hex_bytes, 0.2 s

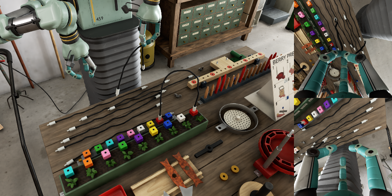R -241 511 663, 10 99 7, -89 6 45, 36, tips 0 -27 146, 22 13 146, -22 13 146. L -11 439 772, -17 98 -11, -57 -1 82, 0, tips 0 2 146, 5 -8 148, -12 -3 144. Base. Camera 802, 0 70 72, 100 0 0

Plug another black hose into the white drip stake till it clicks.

78D7AB81B8097F87ECBF28008008008008008008008008007F48057F1800800800C9C800800800800800800800800800800800800
